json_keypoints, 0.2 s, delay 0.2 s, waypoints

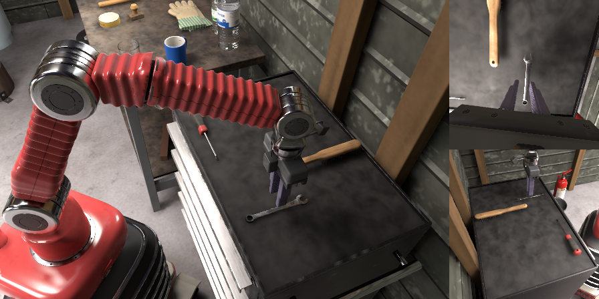R 257 -531 54, 0 0 -100, -76 -65 0, 30. Camera -273 -611 806, 61 26 -75, 38 -92 0
{"arm": {"points": [256.7, -531.2, 173.7, 275.9, -514.6, 53.8, 238.2, -547.1, 53.6]}}

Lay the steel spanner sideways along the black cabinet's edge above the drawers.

{"arm": {"points": [253.5, -536.4, 171.6, 271.2, -519.6, 51.5, 235.2, -554.0, 51.7]}}
